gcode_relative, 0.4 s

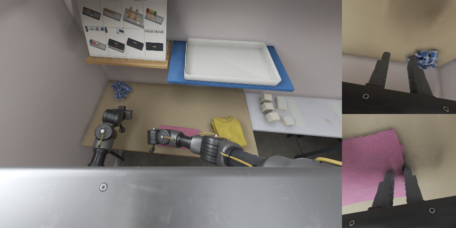R 432 72 776, 38 -8 -92, 12 99 -4, 18. L 543 278 910, 63 0 -77, 8 99 7, 30. Base. Head 0 60. Camera 117 1 1620, 50 0 -87, 0 -100 0

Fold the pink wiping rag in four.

T1 G91 G1 X-0.1 Y-1.9 Z0.1 A0.0 B0.0 C0.0 S11.7
